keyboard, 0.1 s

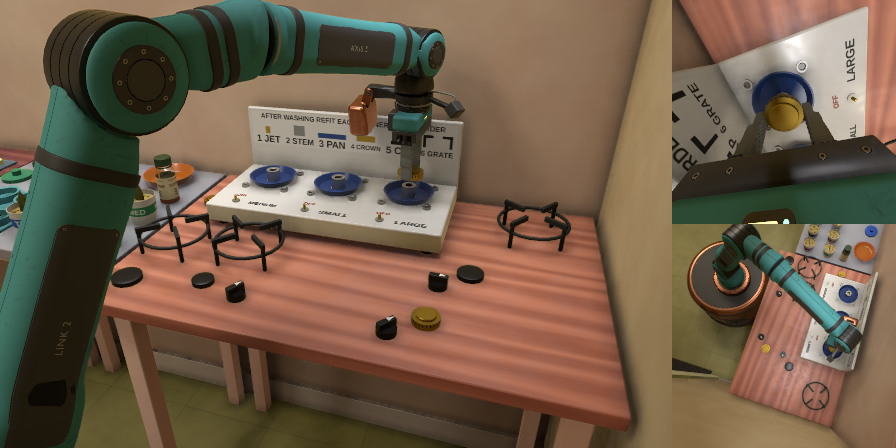R 138 409 972, 0 100 0, -40 0 -92, 50. Camera 522, -1 48 88, 100 2 0

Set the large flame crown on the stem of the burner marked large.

> f1 x10
